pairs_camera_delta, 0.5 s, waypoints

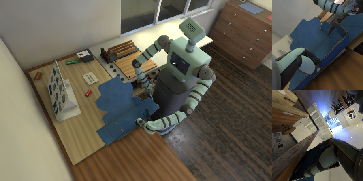R 95 119 1515, -59 50 -63, 78 56 -29, 81, tips 13 -9 104, 18 87 105, 4 88 105. L 23 271 1293, -16 53 83, 63 71 -33, 0, tips 12 -34 102, 17 -44 103, 1 -46 105. Base. Camera 2050, 9 -61 -79

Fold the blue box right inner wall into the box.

R: position x=+5 y=-40 z=-63 rotation rx=-1.4 ry=+11.1 rz=-4.3 thumb thumb_x=+0 thumb_y=+0 thumb_z=+0 index index_x=+0 index_y=+0 index_z=+0 middle middle_x=+0 middle_y=+0 middle_z=+0 | L: position x=-1 y=+4 z=+3 rotation rx=-0.4 ry=+0.2 rz=-0.7 thumb thumb_x=+7 thumb_y=-34 thumb_z=-23 index index_x=-1 index_y=+14 index_z=-7 middle middle_x=+4 middle_y=+13 middle_z=-7
